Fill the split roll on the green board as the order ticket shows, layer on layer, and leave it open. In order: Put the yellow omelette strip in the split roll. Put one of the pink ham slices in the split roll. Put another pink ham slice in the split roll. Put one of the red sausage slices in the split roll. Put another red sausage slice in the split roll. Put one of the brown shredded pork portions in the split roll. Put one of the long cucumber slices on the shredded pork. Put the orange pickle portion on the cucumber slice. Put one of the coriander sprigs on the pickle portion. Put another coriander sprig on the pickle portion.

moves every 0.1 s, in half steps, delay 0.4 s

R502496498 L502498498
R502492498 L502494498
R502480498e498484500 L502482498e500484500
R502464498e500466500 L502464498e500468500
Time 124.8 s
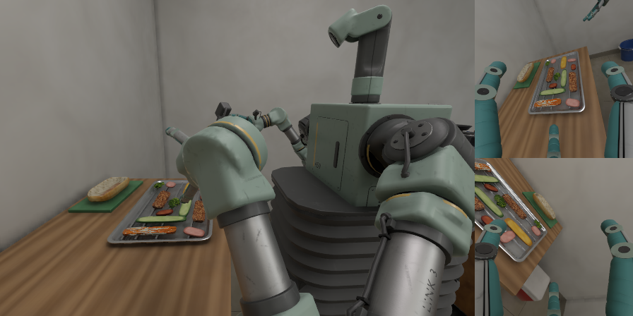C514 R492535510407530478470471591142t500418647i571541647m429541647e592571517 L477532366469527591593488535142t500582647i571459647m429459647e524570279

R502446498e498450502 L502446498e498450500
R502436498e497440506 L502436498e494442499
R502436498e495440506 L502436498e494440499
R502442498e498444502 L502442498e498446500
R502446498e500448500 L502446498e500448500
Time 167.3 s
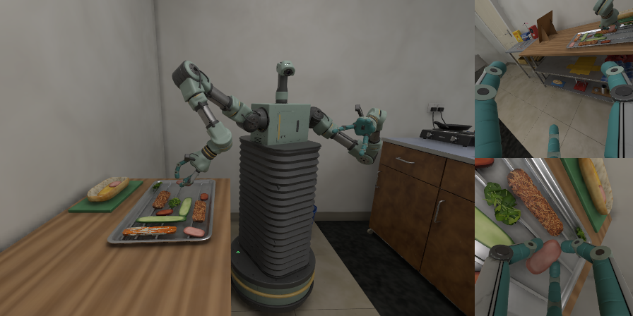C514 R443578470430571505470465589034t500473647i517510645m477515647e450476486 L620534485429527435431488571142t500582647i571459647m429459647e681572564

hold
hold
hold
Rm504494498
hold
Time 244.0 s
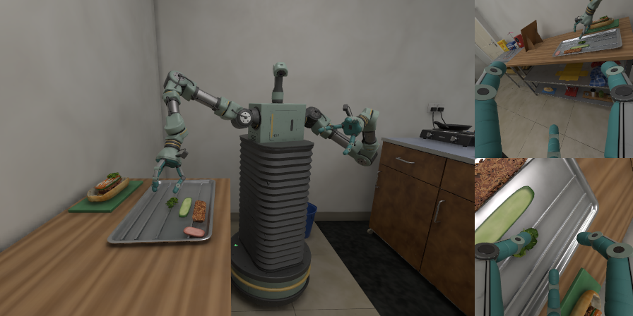C514 R431576443487580442407470479076t500454646i540523646m460523647e426481528 L604533487420527446442488580142t500582647i571459647m429459647e676572556

R512494503502546500500
R512494503502546500500
R512494503500546498500
R512494503500546498500
R512494503500548498500
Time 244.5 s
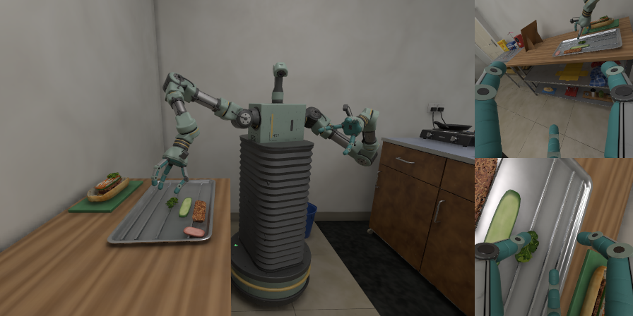C514 R433576443469581451405471512076t500454646i540523646m460523647e427484522 L604533487420527446442488580142t500582647i571459647m429459647e676572556

R510494503502548498500
R510494503502546498500
R510494503502546498500
R510494503500546498500
R510496503500546498500
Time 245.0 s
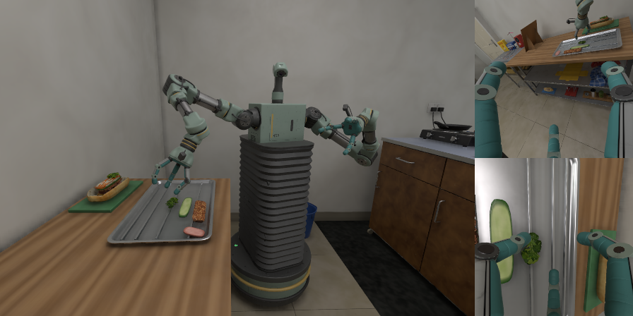C514 R435575444455582465415472544076t500454646i540523646m460523647e430486513 L604533487420527446442488580142t500582647i571459647m429459647e676572556

R510498503500544498500
R510500503500542498500
R508506503500536498500
R506510503500528498500
R504508502500518498500
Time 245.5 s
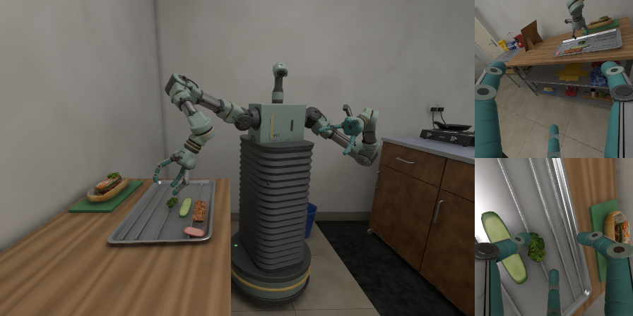C514 R437575444447583484435472570076t500454646i540523646m460523647e436487504 L604533487420527446442488580142t500582647i571459647m429459647e676572556

hold
hold
hold
R493514505499502510500t500498500i502501500m498501500
R487534507498506518500
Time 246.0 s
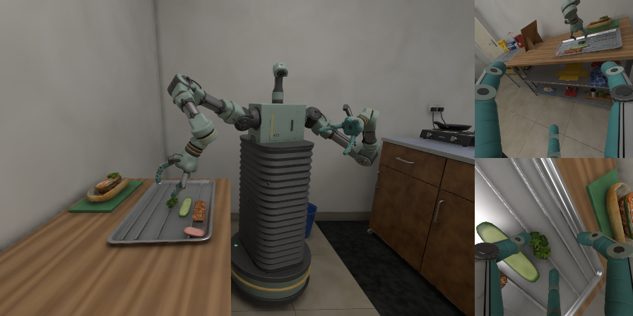C514 R438577445446584498454472584076t500454646i540523646m460523647e440488497 L604533487420527446442488580142t500582647i571459647m429459647e676572556

R483546508497508524500
R485544506498506522500
R489534505498504514500
R495522506
R498512504
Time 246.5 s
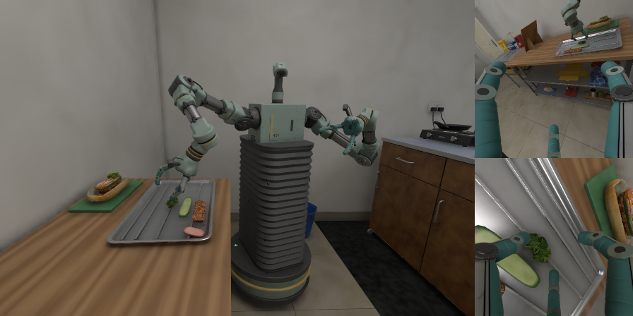C514 R437580445441581500459470586079t500452646i541524646m459524647e442489494 L604533487420527446441488580142t500582647i571459647m429459647e676572556

hold
hold
Rt500504500i496498500m503498500
Rt500512500i490494500m510494500
Rt500512500i490494500
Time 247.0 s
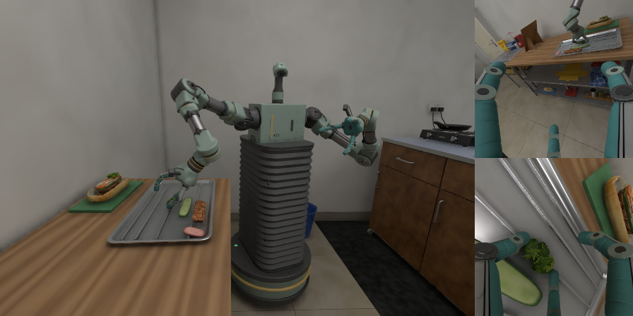C514 R435587446435576501463468587080t500452646i542524646m458524647e446493489 L604533487420527446442488580142t500582647i571459647m429459647e676572556

Rt500512500i490494500m510494500
Rt500501500i499500500m501498500
Rt500502499i499499500m503495499
R502494504
R502488504t500506498i497498499m506494498
R502478502t500506499
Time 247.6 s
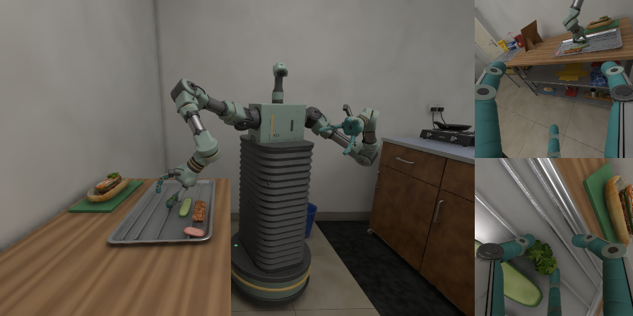C514 R435587446435576501463468587063t500461647i532519646m464523647e446493488 L604533487420527446442488580142t500582647i571459647m429459647e676572556

R500464502
R502450502
R502440502
R502438502
R500454502
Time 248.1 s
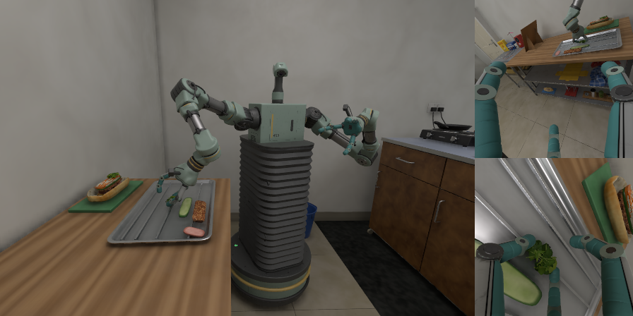C514 R435586446435576501463468587059t500461646i530517646m466521647e445492489 L604533487420527446442488580142t500582647i571459647m429459647e676572556

hold
R500492504
hold
hold
R485476506
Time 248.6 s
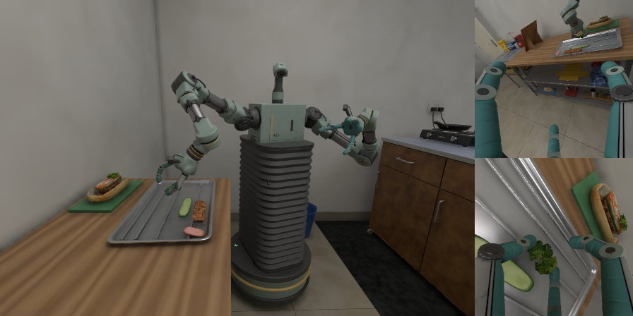C514 R435575446435576500463468587057t500462647i529517646m466521646e445485493 L604533487420527446442488580142t500582647i571459647m429459647e676572556

R463456508
R430446515e462484550
R401452519
R381464523500498502500
R371470524
R367474524
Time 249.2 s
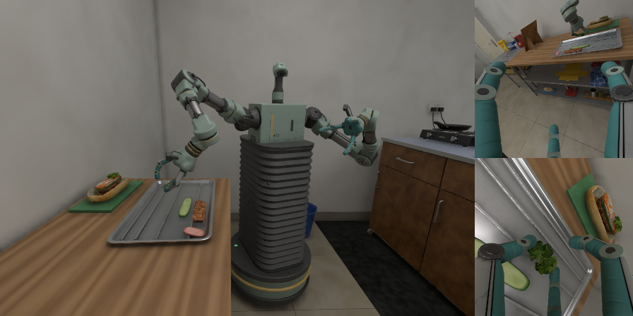C514 R432572446435576501463468587057t500463646i529517646m467521646e444483495 L604534487420527446442488580142t500582647i571459647m429459647e676572556

R366474526
R368474526
R368476526502498502500
R369482524
R371492524m503495499
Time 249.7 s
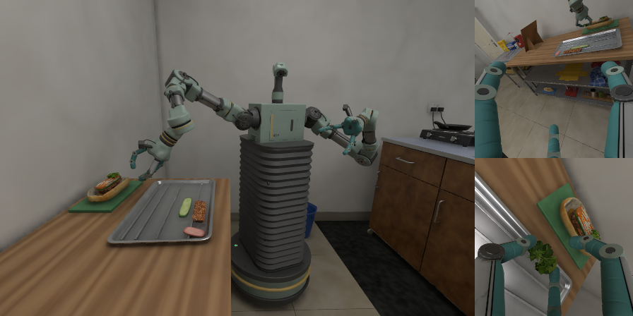C514 R408564451435576500463468587057t500463646i529517646m467520646e434482510 L604533487420527446442488580142t500582647i571459647m429459647e676572556

R385516522500498500500
R407540518
R442554514
R471552509
R491534505
